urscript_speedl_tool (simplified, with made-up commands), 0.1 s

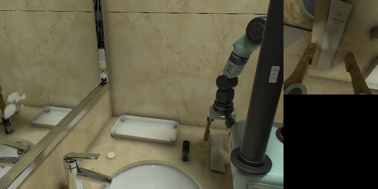R 274 531 733, 0 100 0, -97 0 26, 71. Camera 594, -1 43 90, 100 2 0

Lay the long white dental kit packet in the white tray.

speedl(in_tool([0.000, 0.000, 0.000, 0.00, 0.00, 0.00]), a=5)
rq_move(74)
